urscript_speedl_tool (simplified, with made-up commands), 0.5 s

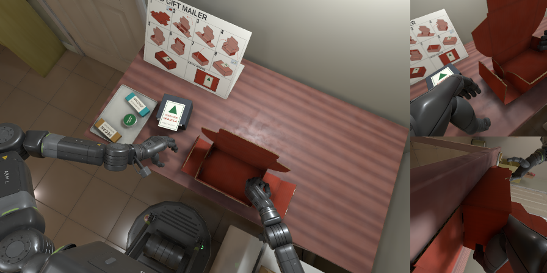R 218 943 115, 39 48 79, -90 0 44, 0, tips 15 37 106, 19 51 108, 7 45 63, -10 43 56, -22 41 51. L -130 909 193, 30 94 -19, -61 3 -79, 56, tips 15 -11 124, 21 -82 125, 4 -82 126, -12 -83 121, -28 -85 109. Base. Camera 1870, 1 96 29, 100 -1 0

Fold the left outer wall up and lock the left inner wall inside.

right: speedl(in_tool([-0.002, 0.005, -0.001, 0.02, -0.05, 0.02]), a=5)
right: rq_move(254)
right: set_thumb([0.000, 0.000, 0.000])
right: set_index([0.000, 0.000, 0.000])
right: set_middle([0.000, 0.000, 0.000])
right: set_ring([0.000, 0.000, 0.000])
right: set_little([0.000, 0.000, 0.000])
left: speedl(in_tool([-0.001, -0.001, 0.031, 0.01, 0.04, -0.03]), a=5)
left: rq_move(104)
left: set_thumb([0.000, 0.000, 0.000])
left: set_index([0.000, 0.000, 0.000])
left: set_middle([0.000, 0.000, 0.000])
left: set_ring([0.000, 0.000, 0.000])
left: set_little([0.000, 0.000, 0.000])
set_base([0.000, 0.000, 0.000])
